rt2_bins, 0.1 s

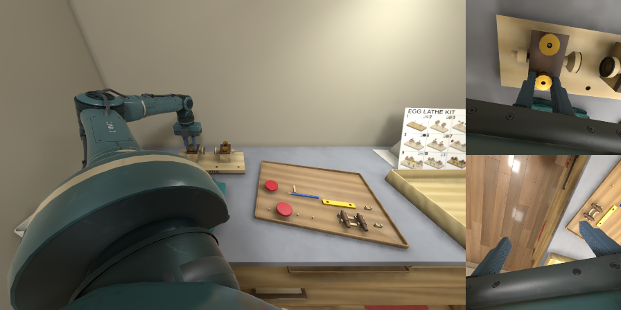R 479 -95 334, 0 0 -100, 0 100 0, 110. L 251 710 111, 0 0 -100, 79 -61 0, 25. Base. Head 57 34. Camera 77 74 498, 45 69 -57, 84 -54 0

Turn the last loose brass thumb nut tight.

0 128 128 128 128 128 128 0 128 128 129 129 129 159 168 128 128 128 128 128
